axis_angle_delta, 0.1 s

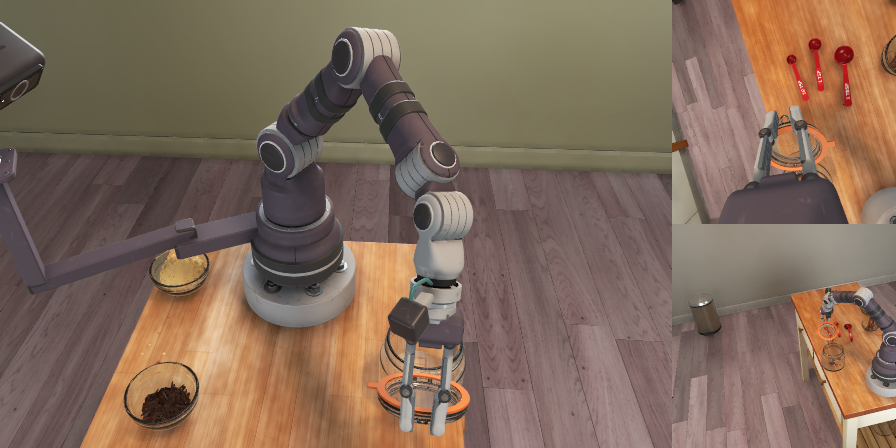R 361 12 159, 41 -24 -88, -50 -87 0, 16. Camera 637 -172 647, -73 27 -62, 35 94 -2

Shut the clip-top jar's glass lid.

position: 0.0 0.0 0.0; gripper: 0.9
